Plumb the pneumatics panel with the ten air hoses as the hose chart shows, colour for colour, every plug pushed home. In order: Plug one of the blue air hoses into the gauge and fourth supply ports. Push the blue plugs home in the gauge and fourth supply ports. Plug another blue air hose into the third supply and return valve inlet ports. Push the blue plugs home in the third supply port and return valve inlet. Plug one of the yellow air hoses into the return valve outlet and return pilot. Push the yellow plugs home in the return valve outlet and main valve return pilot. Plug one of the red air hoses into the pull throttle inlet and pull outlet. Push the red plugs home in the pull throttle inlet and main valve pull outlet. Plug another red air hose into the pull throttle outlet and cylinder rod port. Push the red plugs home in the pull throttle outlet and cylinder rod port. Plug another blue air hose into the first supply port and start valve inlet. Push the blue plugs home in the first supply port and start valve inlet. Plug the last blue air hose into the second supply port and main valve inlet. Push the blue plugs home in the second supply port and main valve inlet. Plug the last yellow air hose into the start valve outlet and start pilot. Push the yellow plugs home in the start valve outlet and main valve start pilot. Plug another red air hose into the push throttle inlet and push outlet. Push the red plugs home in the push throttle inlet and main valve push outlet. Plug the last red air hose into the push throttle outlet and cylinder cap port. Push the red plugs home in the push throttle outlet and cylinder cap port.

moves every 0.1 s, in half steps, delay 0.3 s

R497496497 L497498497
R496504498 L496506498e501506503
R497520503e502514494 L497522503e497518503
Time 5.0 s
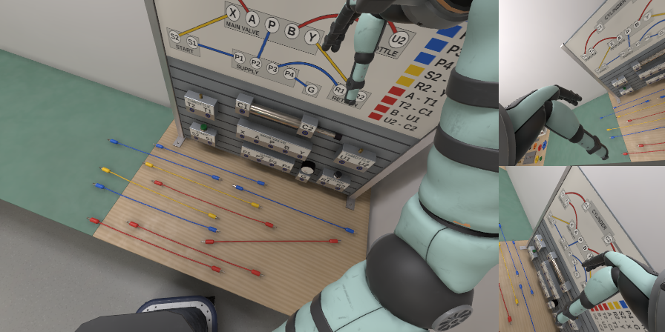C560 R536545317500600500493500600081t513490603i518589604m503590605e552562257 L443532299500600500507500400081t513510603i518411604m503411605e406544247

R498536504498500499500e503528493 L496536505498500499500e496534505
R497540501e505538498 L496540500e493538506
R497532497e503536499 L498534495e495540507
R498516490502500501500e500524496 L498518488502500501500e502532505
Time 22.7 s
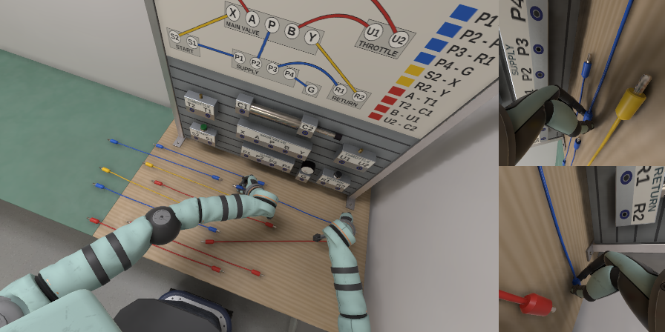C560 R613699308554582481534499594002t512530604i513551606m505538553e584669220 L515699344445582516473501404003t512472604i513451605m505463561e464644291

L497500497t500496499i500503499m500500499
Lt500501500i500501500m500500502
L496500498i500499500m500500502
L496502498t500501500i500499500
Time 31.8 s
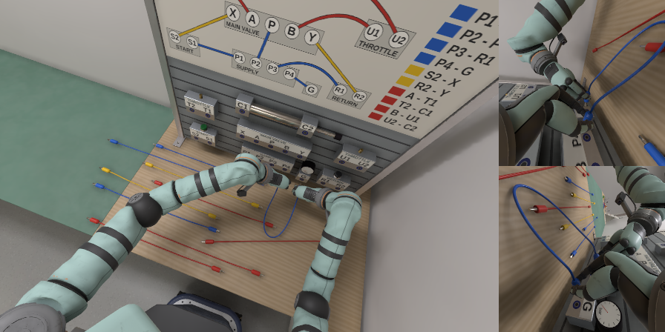C560 R567685338511583555405492531002t512530605i515550606m505538553e562679247 L550679344527582550407510534003t512472605i513451605m506462553e451653302

Rt501508498i499493498 Lt501493498i501506498
Ri500493498m500500501 Lt501495498i501505498
Lm500500501
hold
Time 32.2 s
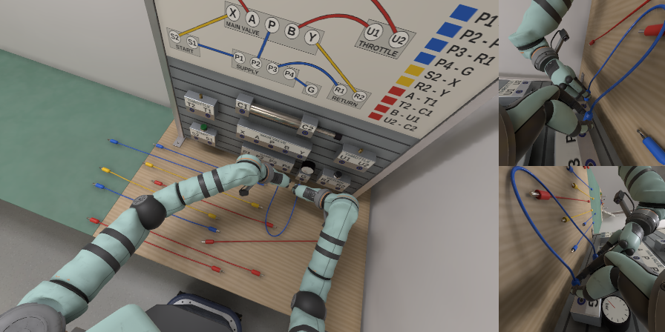C560 R567686339511581557406490532002t512529605i514550606m505538553e561680247 L550680345527581552406510533003t512472604i514451605m506462553e451653301

hold
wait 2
L499496497
L499494497
hold
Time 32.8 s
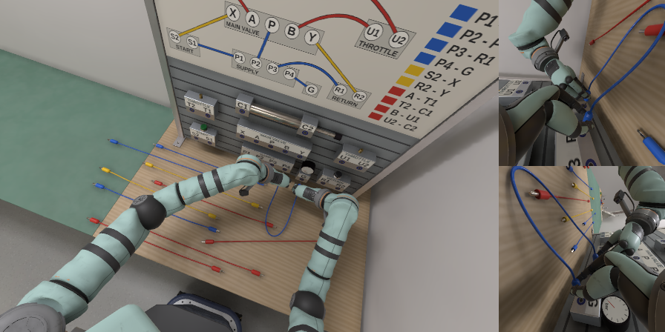C560 R567686339511581557406490533003t512529605i513551606m506538554e561680247 L550680345527581552406510533004t512473604i514451605m506462554e451653301

hold
hold
R500494500500498500500 L502498505495498502500
R502492501 L504498511489496504500
R503494503 L503496508
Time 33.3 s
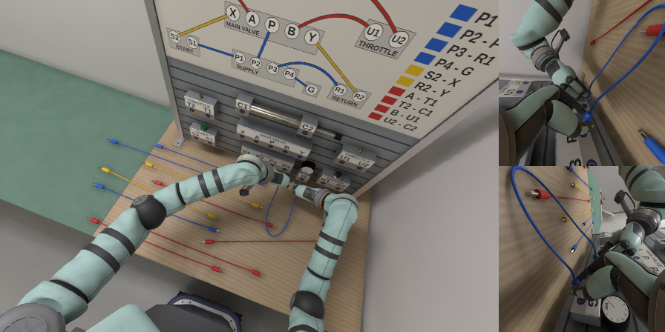C560 R567686339511581557406490533003t512529605i513551606m506538554e561680247 L550680345527581552406510533004t512473604i514451605m506462554e452653301

R501494507 L503494508
R501494509 L501496507
R501496507 L499496506
R501496507 L499496506
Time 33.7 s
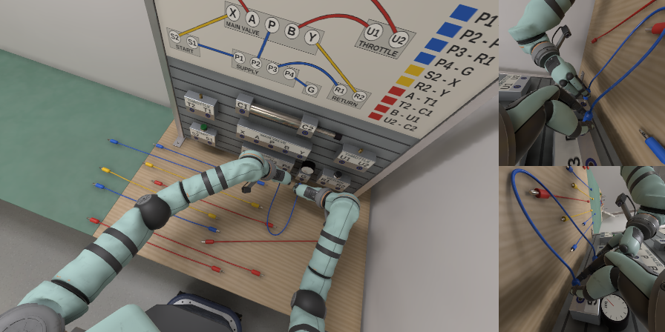C560 R568686340511581557406490532003t512529605i513551606m506538554e562678248 L552680347524584548405509531004t512473604i514451605m506462554e456650301

R499496506 L500496504
hold
Rt500510497i501491497 Lt499493499m500500501
Rt500511496i501489496 Lt499492498i501507498
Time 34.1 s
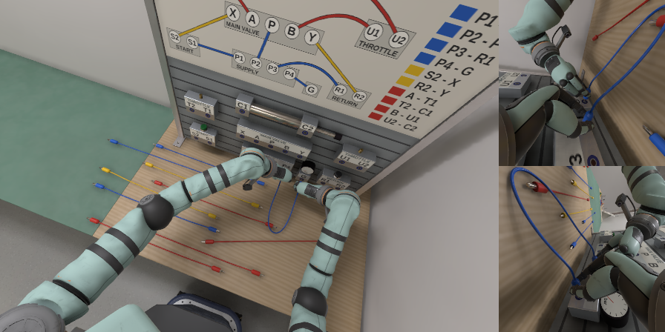C560 R569686342511582557406490532003t513529605i513551606m506538554e562677249 L552680349524584548405510531004t513473604i514451605m506462554e458648300

Rt500513496i502488496m500500499 Lt499490497i501509497m500500499
R499498502t500514495i502486495 Lt499489496i501511496
R502498505t501516495i503485495 L498496506t500487496i502512495
R505498509t500516495 L500496511i502513495
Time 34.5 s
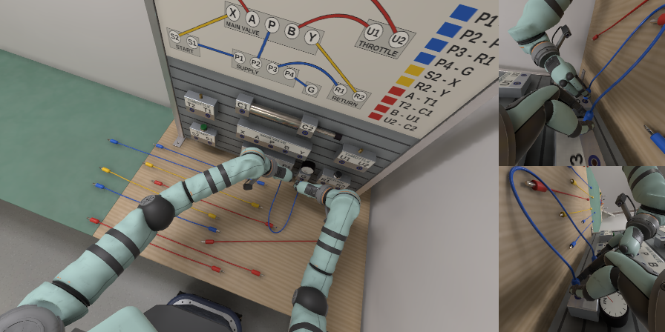C560 R569686342511581557406490532002t513529605i513550606m506538554e562677250 L552680349524584548405510531003t513473604i514451605m506462554e458648300

R504498511t500515495 L502498512
R503500512i501484494 L502498512t499487496i502512496
L499498508
hold
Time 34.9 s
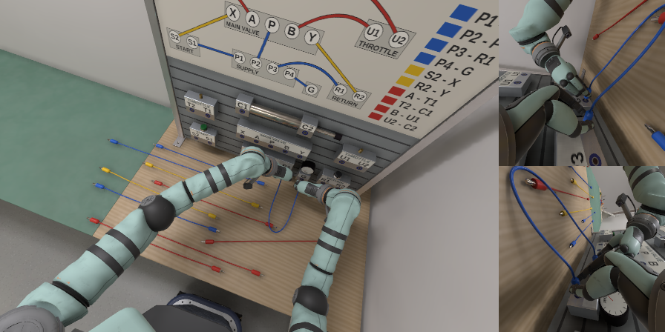C560 R570685343511581557406490532002t514530605i515551606m506538553e562675251 L553679350524584548405509531003t513473604i513452604m506462553e460647299

hold
hold
R499498502t499508498i501492498 L497500503500500500500t499493498i501506498
R499500497t499500500i500499500 L494500498t499500500i500501500
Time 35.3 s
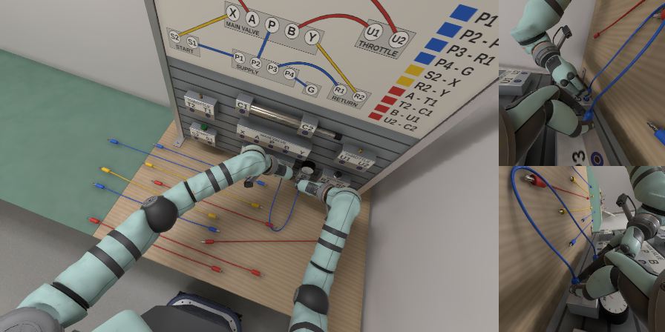C560 R570686344511581557406490532002t515530605i513550606m506538553e562675251 L553679351524584548405510531003t514473604i514452605m506462553e461646299

R492500488t500499500i500501500 L489500484t500501500i500499500
R488500477t500498500i500501500 L485502469t500501500
R487498475i500502499 L486498468
R488494477t501498499i500502499 L490494474
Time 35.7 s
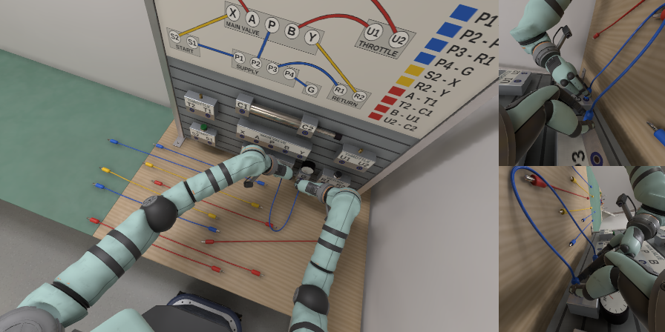C560 R570686343511581557406490532003t514529605i513552606m506538553e562676250 L553680351524584548405510531004t513473605i513450605m506462553e458648300

Rt500497500m500500502
R497496497t499498500i499500500m500499504 L498496495i500498500m500502503
Rt498504500i500497500m500499509 Lt499497500i499501501m499501509
Rt499507499i501495500 Lt499495500i500503501
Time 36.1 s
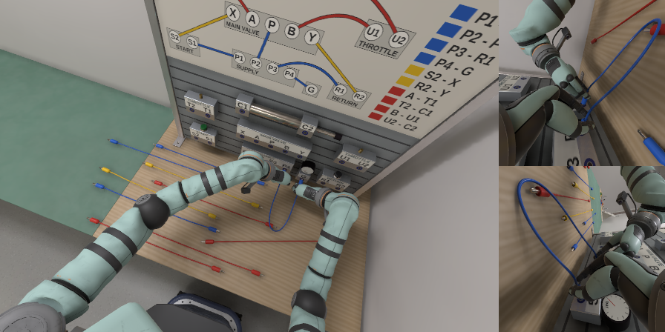C560 R568686339511581557406490532006t514527605i513553605m506538553e562680247 L550680345524584548405510531005t513474604i514450605m506462553e453651301

Ri501495500 Lt499495500i500504500m500499506
Rt500506500i501495500 Lt500495500i501507499
Ri501495500 Lt500495500i501506499
Rt500504500i500495500 Lt500495500
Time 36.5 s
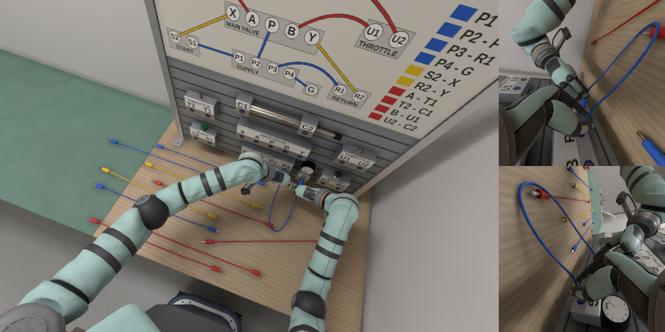C560 R568686339511581557406490532000t513531604i513550605m506536562e562679247 L551680345524584548405510531000t513470605i513452606m505464562e454651301

Rt500506500i500494500 Lt500494500i501505499
Rt500507499i501493498 Lt500493499
Rt500508499i501492498 Lt500492499i501506499
Rt501512497i502490497 Lt501491497i501507498
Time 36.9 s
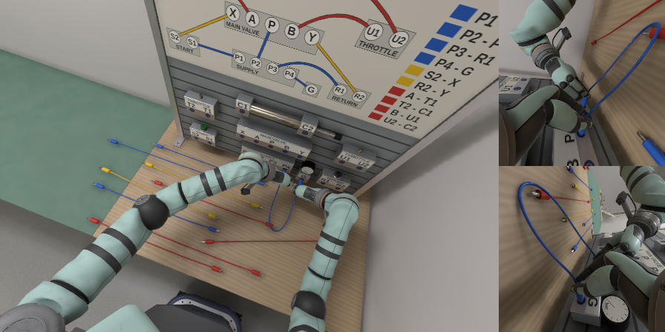C560 R568686339511581557406490532000t513533606i513546606m506537562e562679247 L551680345524584548405510531000t513467605i514455606m505463562e454651301

Rt502522492i504480492m500500498 Lt502480493i503518493m500500498
Rt503531486i506471485m500500497 Lt503469486i505528485m500500497
Rt503532484i506470483 Lt504467485i506529484
Rm500500497 Lt502475490i504523489m500500497
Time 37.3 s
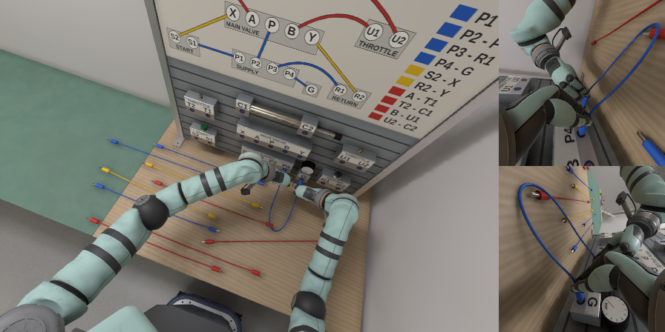C560 R568686339511581557406490532000t513535606i514545606m506537562e562679247 L551680345524584548405510531000t513466606i514456606m505463562e454651301

Lt501484494i503516493
Rm500500497 Lm500500497
hold
R498498504m500500497 L497496501m500500497
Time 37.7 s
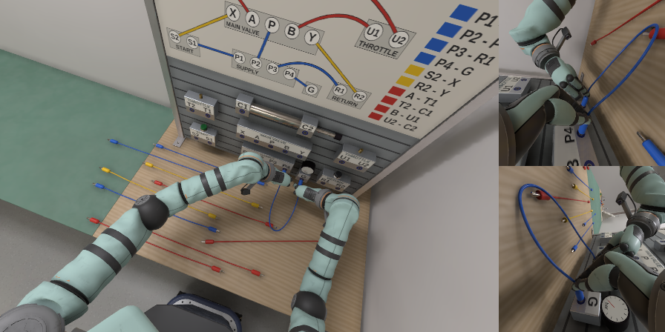C560 R568686339511581557406490532000t513536605i514543605m506537559e562679247 L551680345524584548405510531000t513464605i514455606m505463559e454651301

R499498506 L498496504
R502498510m500500498 L501498509t502483494i504519493m500500498
R504498515m500500498 L502500516t502480492i504521491m500500498
R505500519m500501498 L502500520t503477490i505524489
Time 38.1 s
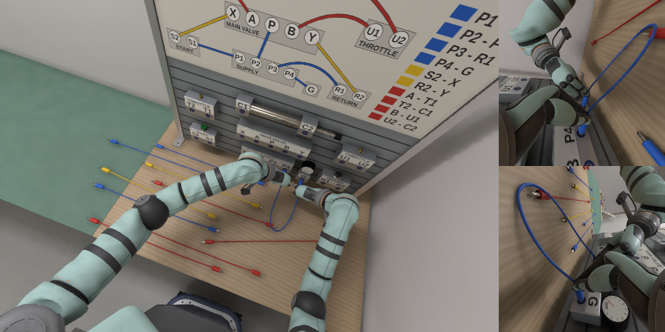C560 R568686339511581557406490532000t513536605i514543605m506537555e562679247 L551680345524584548405510531000t512463605i514454606m506463556e454651301

R508502523 L503504523t503474488i505526487m500499499
R509504524t503531485 L504506526t503471487i506528485m500499499
R509504525 L504506526t503469485i506530483
hold
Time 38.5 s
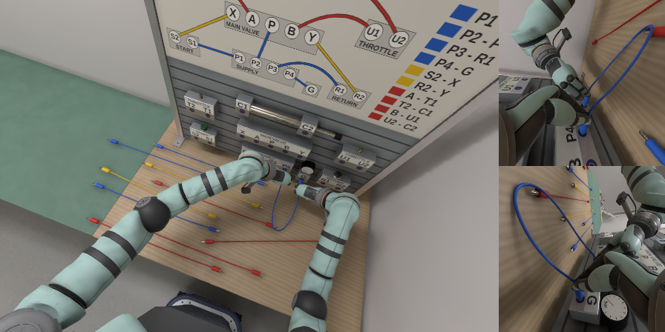C560 R568686340511582557406490532000t513536605i515543606m506538553e562677249 L551679346525584548406510531000t513464605i514455606m506463553e457650300

hold
hold
hold
R509504524
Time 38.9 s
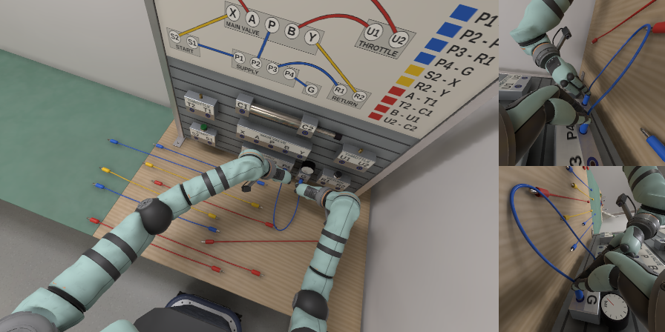C560 R568686340510582557406490531000t514536606i515543606m506538553e562677249 L551679347524584548406510531000t513463605i514455606m506462553e458649300

R511502524
R513502525
hold
hold
R507502518
